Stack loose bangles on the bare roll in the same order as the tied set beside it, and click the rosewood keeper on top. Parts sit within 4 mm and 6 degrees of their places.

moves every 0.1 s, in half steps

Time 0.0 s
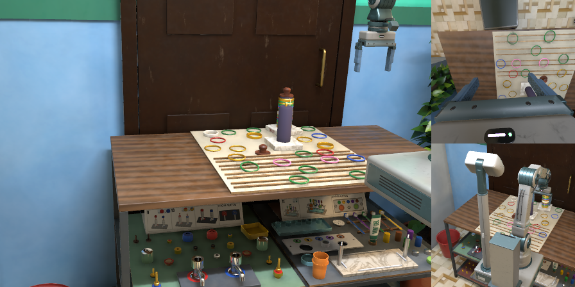C518 R632565652500600499405500470110e659475574

hold
R498500498500498500500
R495500491499490496500
R490502478498474489500
R482504464497456483500
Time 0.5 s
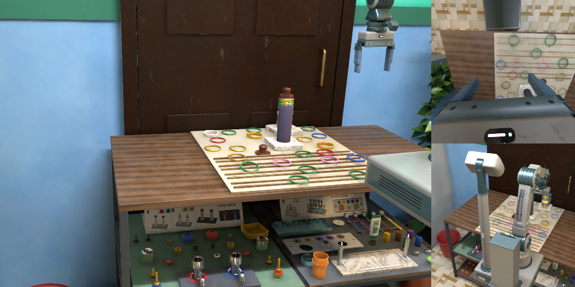C518 R631565650503600499408503462110e658474574

R478504452494442477500
R475502443491428472500
R476498439490416466500e480498476
R478494439488410461500e481496470
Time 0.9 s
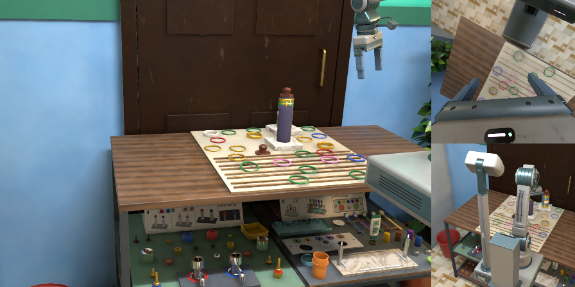C518 R626566639523597500439514422110e656474570

R478486441489406458500e485496471
R482482448489406456500e491496472
R483478457489410456500e493498472
R482474462491416456500e496498475
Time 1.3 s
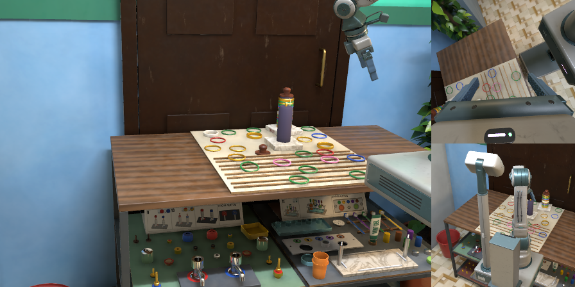C518 R622562628547587517507516401110e653473564

R481472470493426458500e498498477
R482472477494438462500
R485476481497452469500
R488482488498466477500
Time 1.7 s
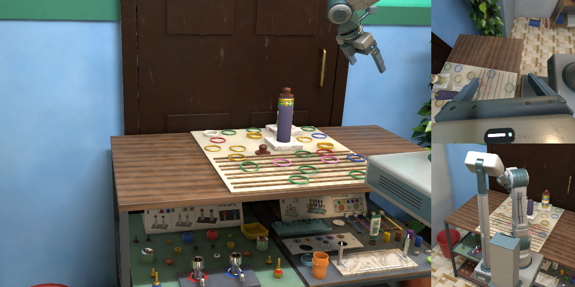C518 R619556623556574538553504415110e653473560

R493490493498480487500
R498496498499492496500
R500500500
hold
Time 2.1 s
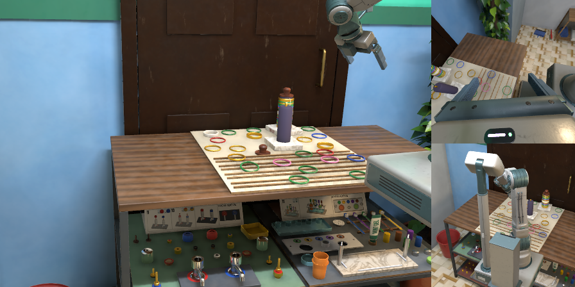C518 R618555622556571543561500421110e654473559

hold
R500504500
R500514500e498514498
R500528500e498530498
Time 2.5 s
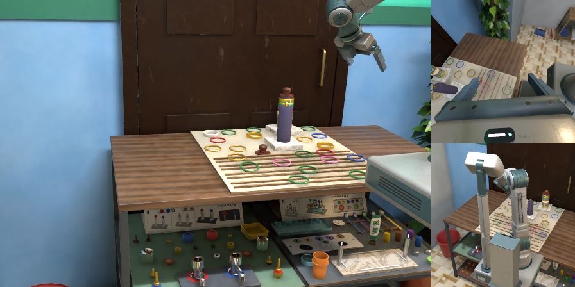C518 R618557622556571543561500421110e653473559

R500542500e500542500
R502550500e497544504
R502552500e495544503
R500546500e498542500
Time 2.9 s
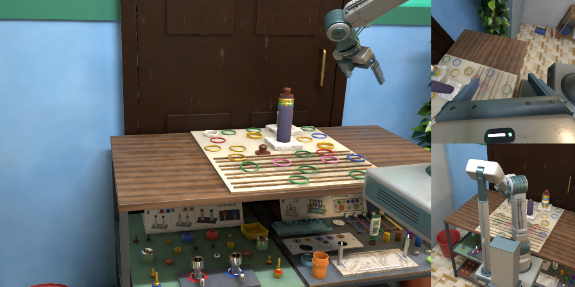C518 R618567622556571543561500421110e653482559

R500542500e500542500
R500540500e500542500
R500540500e500542500
R500542500e500542500
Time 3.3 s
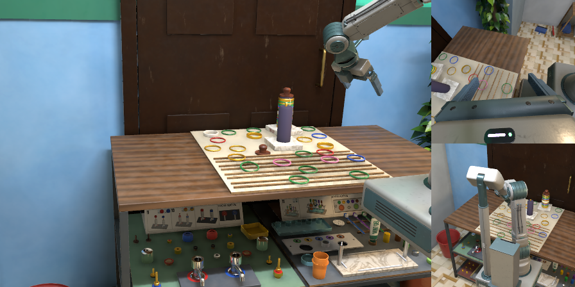C518 R618576622556571543561500421110e653491559

R500542500e500542500
R500542500e500542500
R500540500e500542500
R500534500e504542499
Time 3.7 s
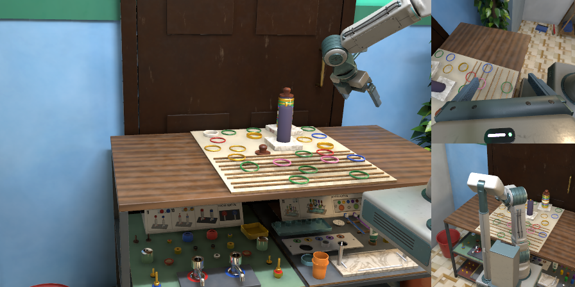C518 R618585622556571543561500421110e653500559

R500520500e507534497
hold
hold
hold
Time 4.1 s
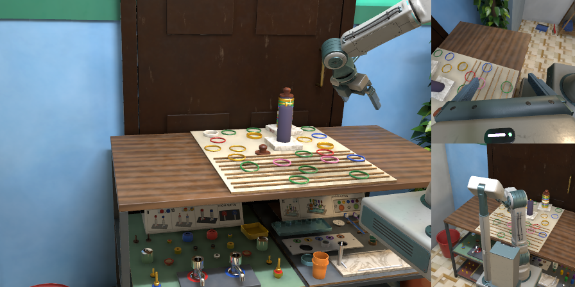C518 R618586622556571543561500421110e654504559

hold
hold
B500500501
B499500506
B497500514
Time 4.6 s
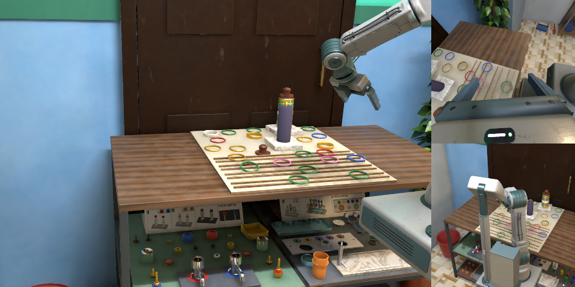C518 R617586622556571543561500421110e653504559

B494500524
B493500532
B491500539
B490500546
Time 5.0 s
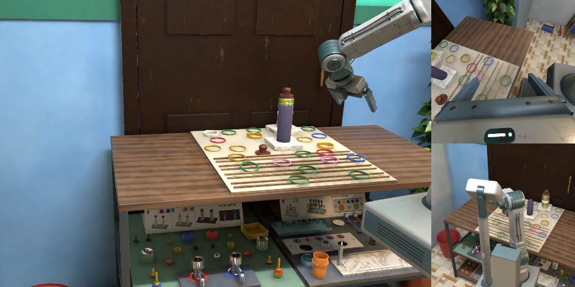C518 R610586613551571548568500427110e653504555

R500500498 B488499553
B486499560
B485499565
B484499569
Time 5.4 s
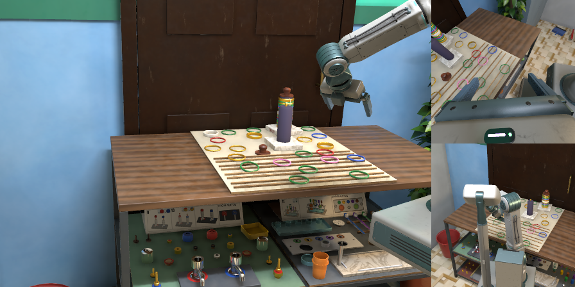C518 R600586596542571556580500440110e652504546

R498500500 B483499575
B482499579
R500500498500498500500 B481498583
B481498586
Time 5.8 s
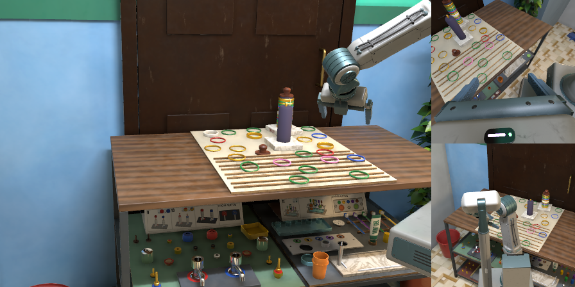C518 R592586571528571565592500461110e653504535

B480498588
B480498588
B480498588
B480498587
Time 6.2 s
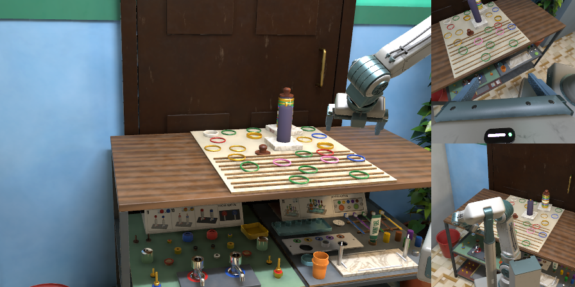C518 R589586543511571570599500485110e658504523

B480498586
B480498584
B481498581
B482498577
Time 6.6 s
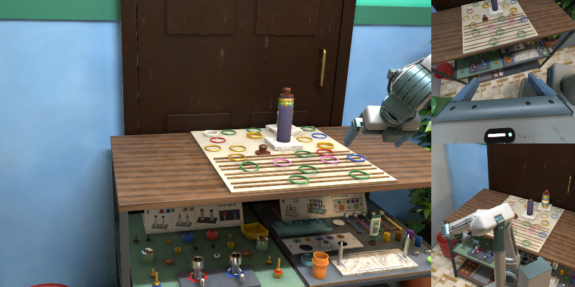C518 R594586515494571570600500509110e665504513

B483498573
B484498569
B486499564
B487499558
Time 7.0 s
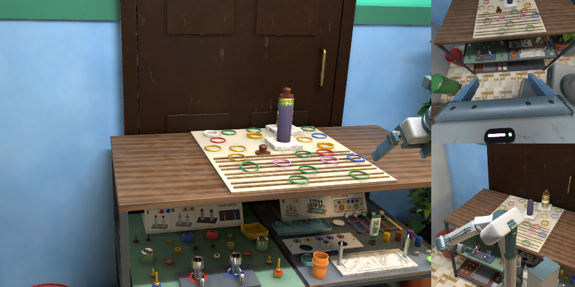C518 R602586495480571568596500529110e673504506

B488499552
R500500502 B490499545
B492499538
B493499530
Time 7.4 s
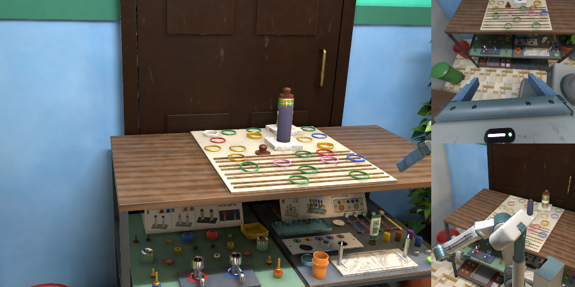C518 R609586483472571565592500540110e679504503

B495499523
B497499514
R498500502500502500500 B499499507
B507499509
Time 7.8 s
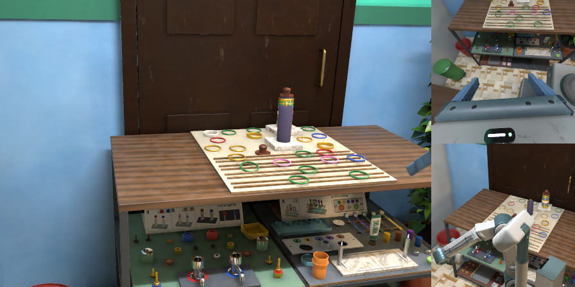C518 R611586480470571564590500543110e681504502

R500500502 B521499519
R496502499 B537500535
B549502551
B557503559
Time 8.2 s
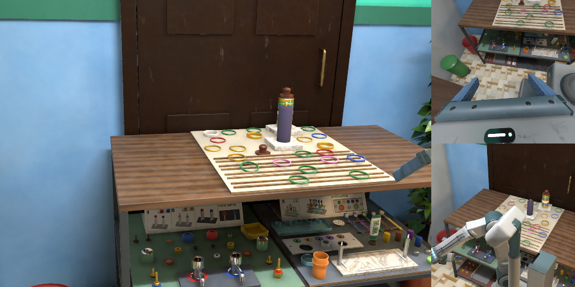C518 R599586470465571561586500550110e669504499

R500500498 B560504560
B558504557
B550503550
B538502537
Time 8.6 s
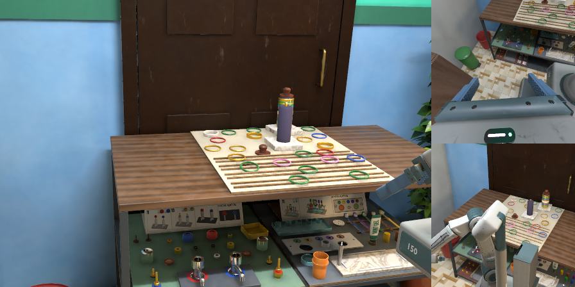C518 R584587451456571555578500562110e648504490

B523502523
R502498502
R501498504
hold
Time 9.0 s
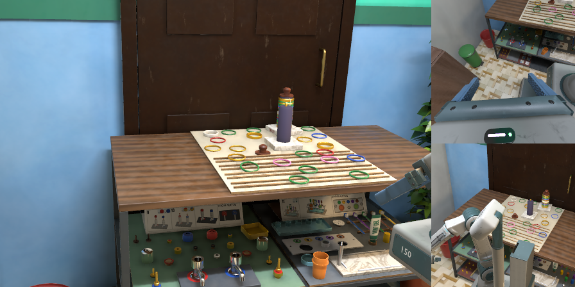C518 R582586448454571554576500565110e643504487

hold
hold
hold
hold
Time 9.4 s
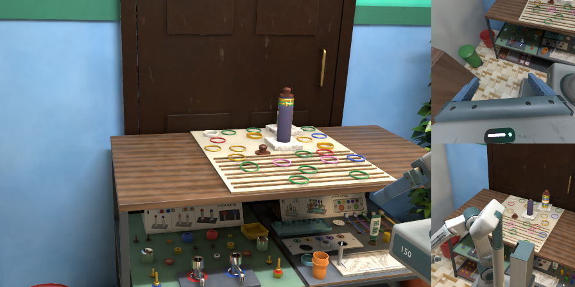C518 R582586448455571554577500564110e643504487

hold
hold
B500500499
B501500496
B503500489
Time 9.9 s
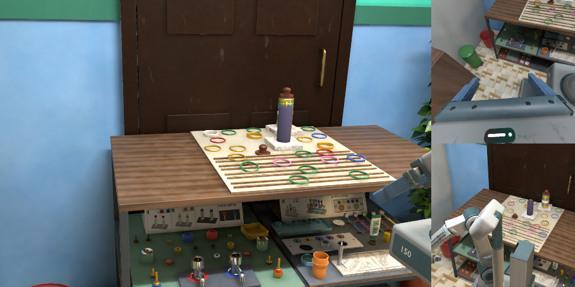C518 R582586449455571554577500564110e643504487

B506500481
B508500473
R498500502 B510500467
B512500460
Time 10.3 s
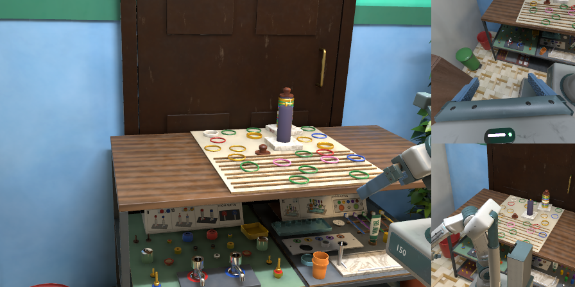C518 R575586453458571557581500559110e639504488

B513499454
B515499448
B517499443
B519499438
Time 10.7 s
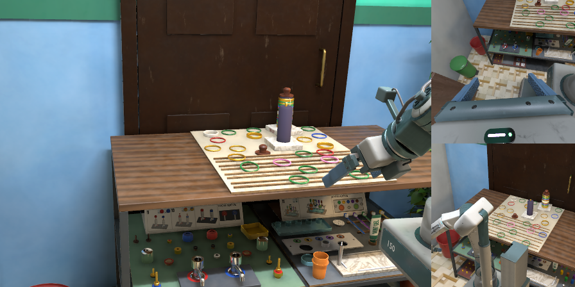C518 R563586464466571562588500548110e631504490

B520499431
R500500502 B521498426
B523498422
B524498419
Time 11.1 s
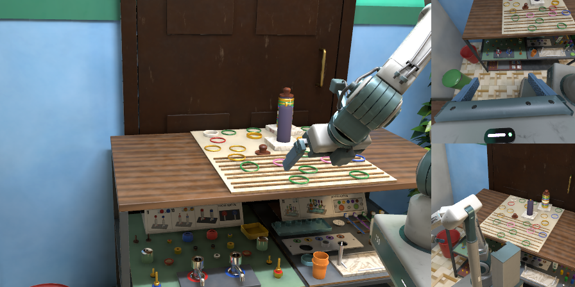C518 R549586483480571568596500529110e621504494

B525498416
B526497413
B527497410
R500500502 B527497410
